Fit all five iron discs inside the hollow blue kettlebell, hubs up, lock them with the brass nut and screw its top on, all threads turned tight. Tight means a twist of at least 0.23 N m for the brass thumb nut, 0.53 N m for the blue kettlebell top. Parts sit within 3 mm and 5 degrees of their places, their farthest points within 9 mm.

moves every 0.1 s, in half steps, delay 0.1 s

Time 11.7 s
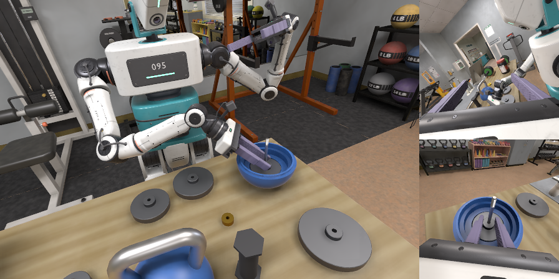C533 R537611380577561483479500402033e414595393 L525530432430507429435535567128e562597499

R500498500500500500500
hold
hold
hold
R500502500500500500513
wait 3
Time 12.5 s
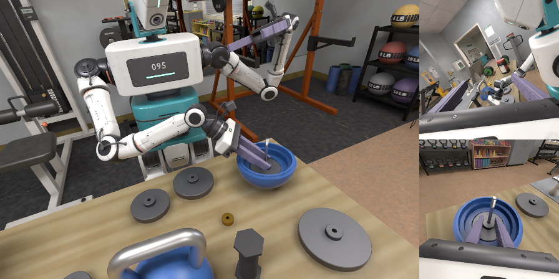C533 R537610380577561483479500402033e414595393 L525530432430507429435535567128e562597499

hold
hold
R500498500
R496488501
R492474503
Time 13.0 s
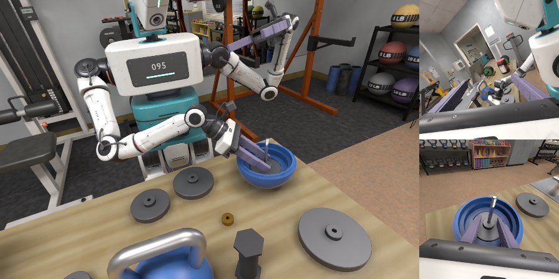C533 R537611380577561483479500402046e414595393 L525530432430507429435535567128e562597499

R480450503501502502500
R467428503501502502518
R448422504
R430430502500498500500
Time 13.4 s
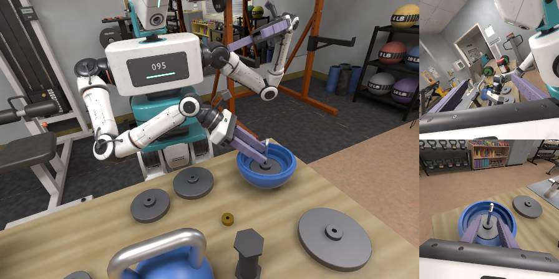C533 R533600381577562483478500402046e413592390 L525530432430507429435535567128e562597499

R412454498500496500500
R401480495500494500500
R398508494502494499500
R399528491503492501500
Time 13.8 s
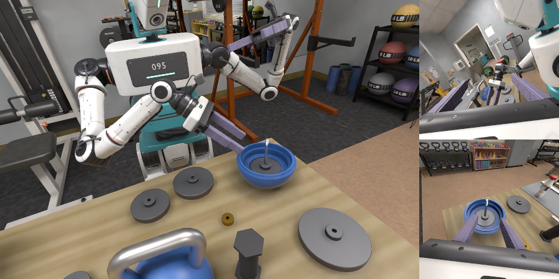C533 R514590380577561484481500402064e400590385 L525530432430507429435535567128e562597499

R402542493501490502500
R406550491500490500500
R410556492500492500500
R416560492501492502500
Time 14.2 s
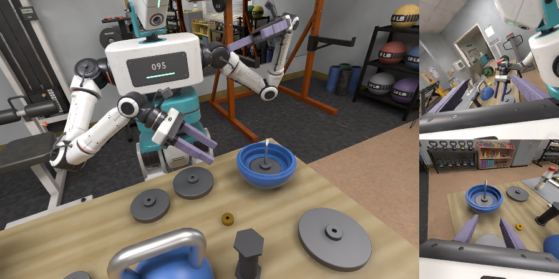C533 R493597378578561489487500401064e376595388 L525530432430507429435535567128e562597499

R438562493501494502500
R461558493500496500500
R483548495500496500500
R499534498
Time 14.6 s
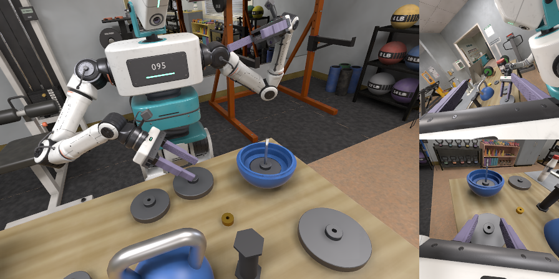C533 R479610376579561493491500400064e358597396 L525530432430507429435535567128e562597499

R504520499
hold
hold
hold
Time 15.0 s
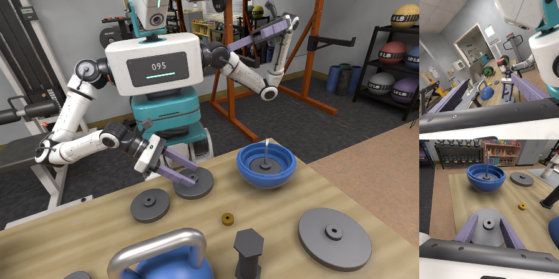C533 R479615376579562494492500400064e357599398 L525530432430507429435535567128e562597499

hold
R502504499500500500460
R502508499500500500460
R502508499500500500460
hold
R500500500500500500460
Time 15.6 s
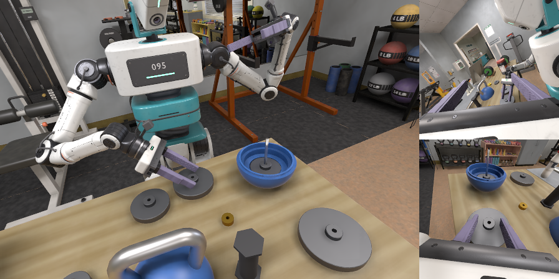C533 R479616376579562494492500400055e357599398 L525530432430507429435535567128e562597499

R501500502500500500465
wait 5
R504486501
R509470501
R520438501499502498500
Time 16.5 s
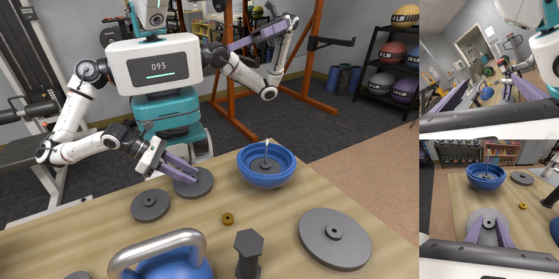C533 R479616376578562494492500400035e358599398 L525530432430507429435535567128e562597499

R526416501
R530400502499504496500
R532396501
R534396501499504498500e565468456
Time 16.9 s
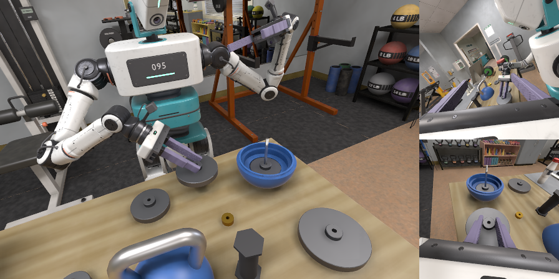C533 R484604376578563493491500400035e367595390 L525530432430507429435535567128e562597499

R537402502499506498500e568462459
R544404503499506496500
R552410503499504496500
R563420503499504498500
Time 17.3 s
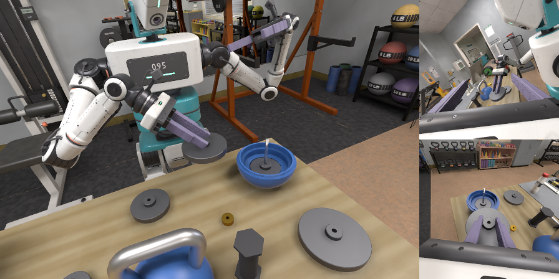C533 R493580377577562490487500401035e382585381 L525530432430507429435535567128e562597499

R572432504499506498500
R583450506499506498500
R592472507499506498500
R596494506
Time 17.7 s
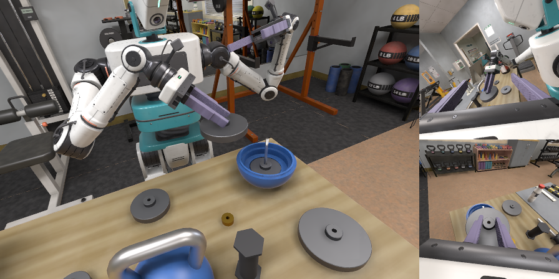C533 R509567378577563487483500401035e401573376 L525530432430507429435535567128e562597499

R594510507499504496500
R585526506
R570536505501504497500
R546536503
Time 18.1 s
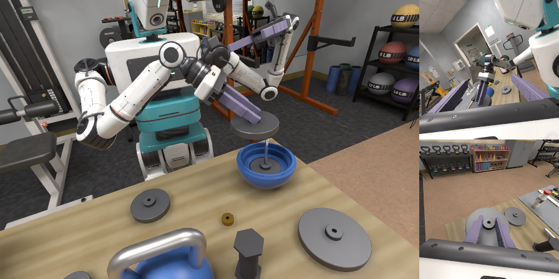C533 R530569380577562484480500402035e417570380 L525530432430507429435535567128e562597499

R526526501e515520514
R509512501
hold
hold
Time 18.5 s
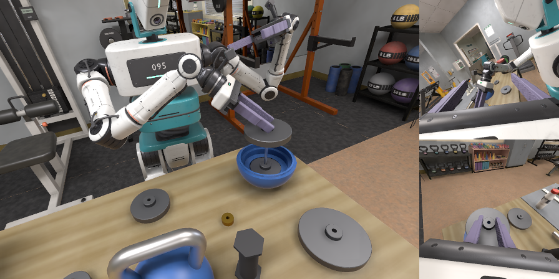C533 R537576380577562484479501402035e422573383 L525530432430507429435535567128e562597499

hold
hold
hold
R498504501
R498514501
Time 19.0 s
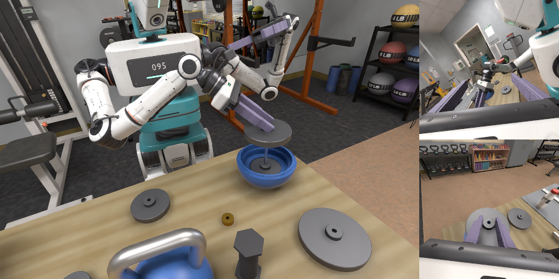C533 R537576380577562484479501402035e421573383 L525530432430507429435535567128e562597499

R498518501499500498500
R498516501
R498516501
R498520501
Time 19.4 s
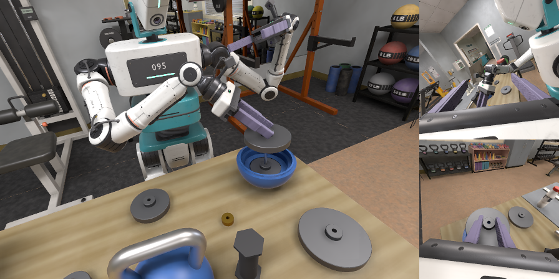C533 R537581380577562484479501402035e420576384 L525530432430507429435535567128e562597499

R498534501
R498548501
R498556501
R496558501
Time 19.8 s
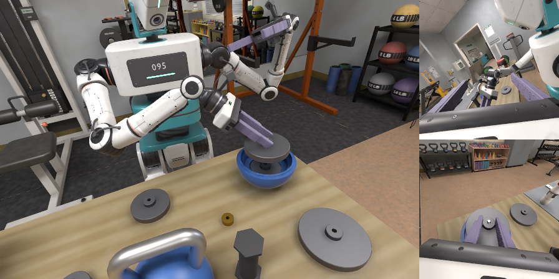C533 R537589380577562484479501402036e418580385 L525530432430507429435535567128e562597499

R496558501
R496554501
R496538501
R498522501
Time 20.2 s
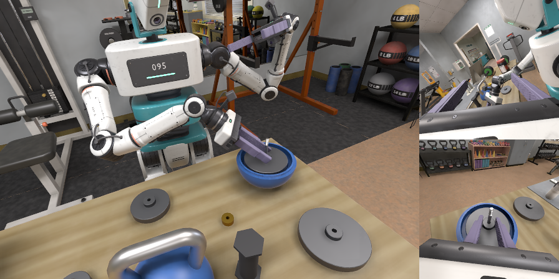C533 R537604380577562484479501402035e415587387 L525530432430507429435535567128e562597499

R498506501
hold
hold
R499498503500500500515
hold
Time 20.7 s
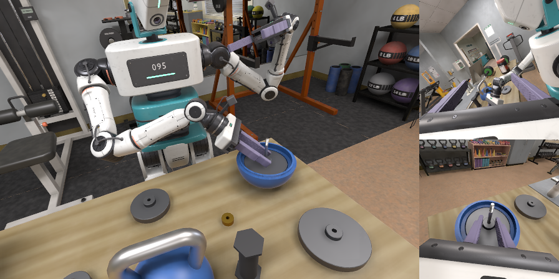C533 R537606380577562483479500402035e414589388 L525530432430507429435535567128e562597499

hold
hold
R497506499
hold
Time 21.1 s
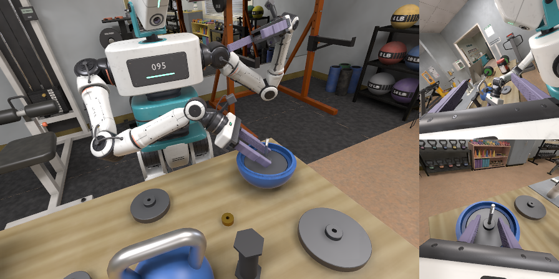C533 R537605380577562483479500402050e414589388 L525530432430507429435535567128e562597499

R496494499 L502504493500500500460
R490478501 L506514481502498499460
R484452502 L513526459504496501460
R473426503 L520540438507494502500
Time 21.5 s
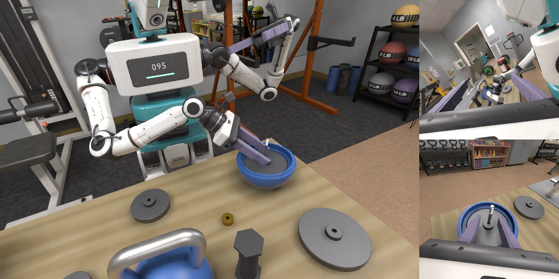C533 R536602381577562483479500402050e414588387 L526532429431508428434534567119e562597499

R465410502 L525552423511490500460
R459404498500502500500 L528558418512488498475
R452406490499506498500 L529560415513488500500
R445410477499508498500 L530560413513486500500
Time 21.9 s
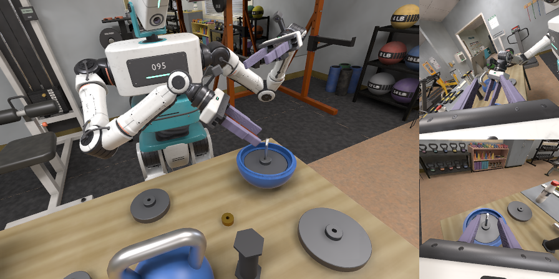C533 R527582380577561482477500403050e412580382 L532543412435513425430529565063e561598499

R436424463499510498500 L530560411515486499500
R423444451499512498500 L532560410516484498500e522472501
R414466444499514496500e436500489 L532560412516484498500e525468498
R409482441499514496500e428512494 L530560413517484500500
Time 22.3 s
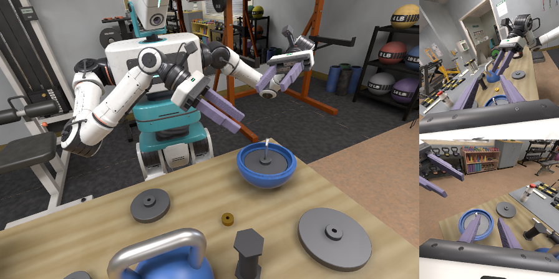C533 R512567371577559475469500405050e404574377 L538556393443522421424522561063e564595499

R409494441499512498500e423514498 L530560413517484500500
R413498442499512498500 L532560412516484498500
R427500452499510498500 L533560414516482498500
R447500466 L533560414517482500500
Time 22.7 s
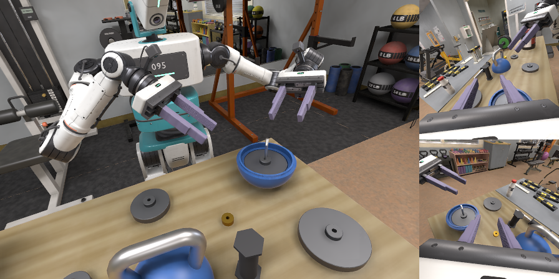C533 R493566358575557468460500408050e388576376 L545570374451532419418514555063e570587495

R470500481500502500500 L533560414515484501500e515484441
R488502491500502500500 L533560414515484499500e502502429
L532560412515484499500
L530558413515484499500
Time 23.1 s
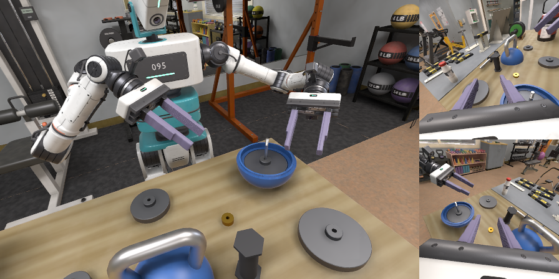C533 R487566355575557466459500409050e381578377 L552584356460542419412508547063e573583482

L529560415515484501500
L530562417515486501500
L526564418513486500500
L523568422512488498500
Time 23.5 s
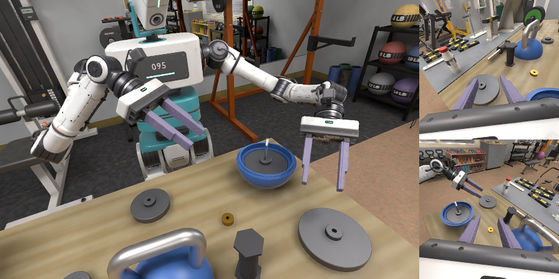C533 R487566355575557466459500409050e381577377 L559597337467551420408502539063e570586464

L518564432510490499500
L512554449506490500500
L505544466504492501500
L501532480
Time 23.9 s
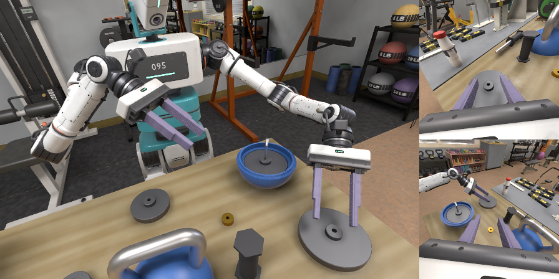C533 R487566355575557466459500409050e381577377 L562611325473556422406500533063e564587450

L500518489502498499500
L501508496
hold
hold
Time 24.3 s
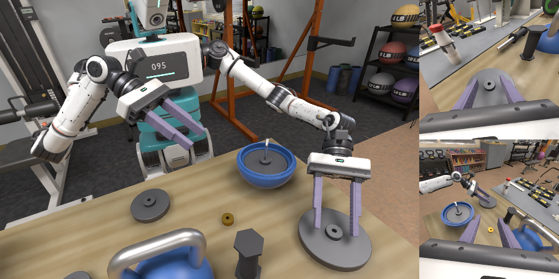C533 R487566355575557466459500409050e381577377 L562614323474557423405500532063e562587447

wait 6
L501506502500500500460
L501512502500498500460
L501510502500498500460
hold
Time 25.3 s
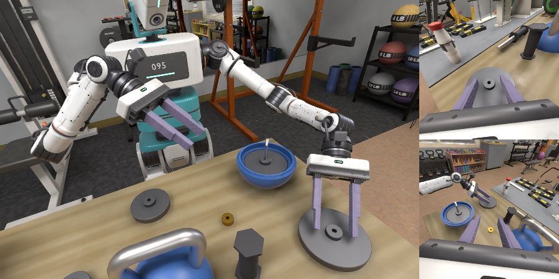C533 R487566355575557466459500409050e381577377 L562616323474558422405500531063e562588448

L502500499500500500460
L502500499500500500460
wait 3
L498486505
L495468510
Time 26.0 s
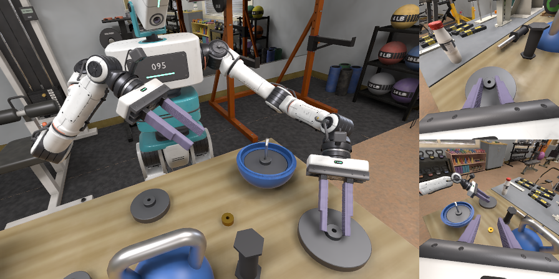C533 R487566355575557466459500409050e381577377 L562616323475557422405500531035e562588448

R500500500 L490436519
L487404524
L485386531e521478518
L484388533e521478516
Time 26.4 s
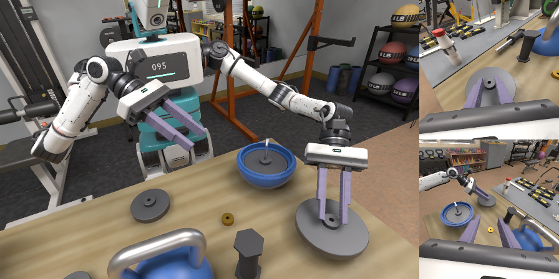C533 R488566354575557466459500409050e381577377 L560607327474559423405499531033e565585451

L483388536e522472515
L481394541e523470517
L478396546e523470522
L475404554
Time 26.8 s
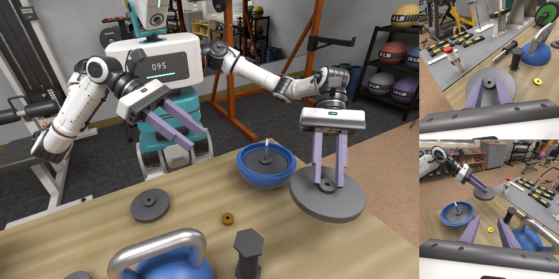C533 R488566354575557466459500409050e381577377 L557586335475559423405500531033e570579454

L470416564
L466432576
L461452586496502501500
L458472591
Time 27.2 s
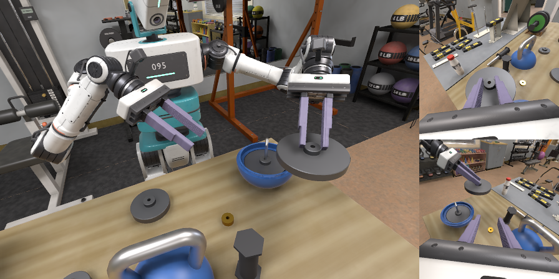C533 R488567354575557466459500409050e381577377 L550570348475559423405500531033e574574461

L456492592
L458506590
L466518576
L471526561e502486582
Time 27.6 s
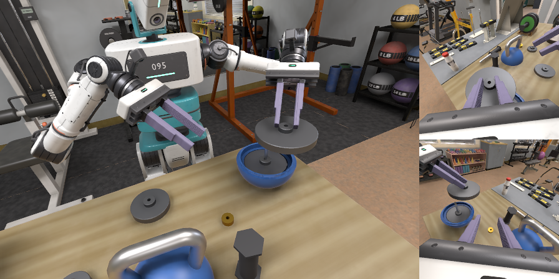C533 R488566355575557466459500409050e381578377 L541569368475558423405500531033e578570480

L477528549e491520557
L485524535
L494514519
L498504507
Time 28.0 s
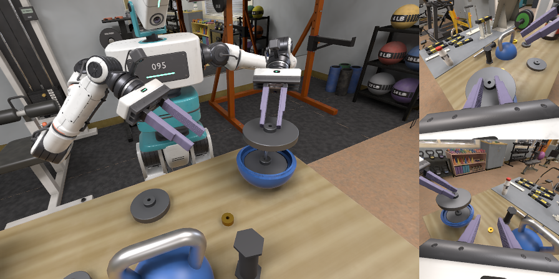C533 R488566355575557466459500409050e380577377 L535576379474558423405500531033e577571493

hold
hold
hold
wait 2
L498492501496500501500
